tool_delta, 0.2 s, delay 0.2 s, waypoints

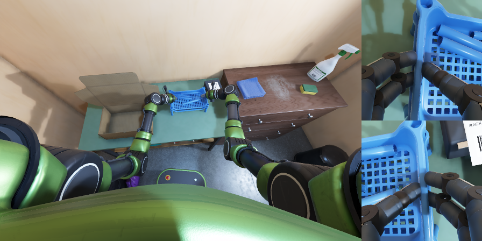R 183 801 583, -17 84 51, 98 14 11, 0, tips 0 -8 144, 12 11 146, -12 4 146. L -72 801 556, 6 84 54, 98 -14 11, 0, tips 0 6 144, 12 -13 146, -12 -5 145. Base. Camera 1661, 0 90 44, 100 0 0

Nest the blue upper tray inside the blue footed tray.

R500502499500500500500t500520488i500480490m500488495 L500501500t500480489i500518492m500514493 B500500500
